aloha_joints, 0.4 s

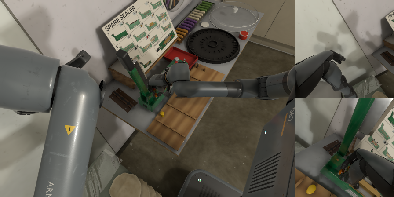R joints 5 33 -27 113 8 -71 41, 542 -215 944, 1 0 -100, 100 -4 1, 3, tips 16 32 123, 24 58 125, 6 45 63, -14 43 57. L joints 65 63 -35 118 64 -97 58, 583 167 1312, 0 0 -100, -100 0 0, 96, tips 17 13 122, 29 -106 123, 6 -107 125, -18 -107 121. Torso joints 783. Base. Camera 265 214 1660, 34 -44 -83, -85 -53 -7
[1.136, 1.101, -0.610, 2.053, 1.125, -1.690, 1.020, 1.00, 0.017, 0.013, 0.122, 0.029, -0.106, 0.123, 0.006, -0.107, 0.125, -0.018, -0.107, 0.121, 0.088, 0.574, -0.470, 1.975, 0.142, -1.238, 0.710, 0.03, 0.016, 0.032, 0.123, 0.024, 0.058, 0.125, 0.006, 0.045, 0.063, -0.014, 0.043, 0.057, 0.783, 0.000, 0.000, 0.000]

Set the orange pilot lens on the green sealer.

[1.136, 1.101, -0.610, 2.054, 1.125, -1.691, 1.021, 1.00, 0.017, 0.013, 0.122, 0.029, -0.106, 0.123, 0.006, -0.107, 0.125, -0.018, -0.107, 0.121, 0.080, 0.574, -0.471, 1.961, 0.146, -1.207, 0.704, 0.00, 0.019, 0.043, 0.120, 0.024, 0.048, 0.121, 0.006, 0.045, 0.063, -0.013, 0.043, 0.057, 0.783, 0.000, 0.000, 0.000]
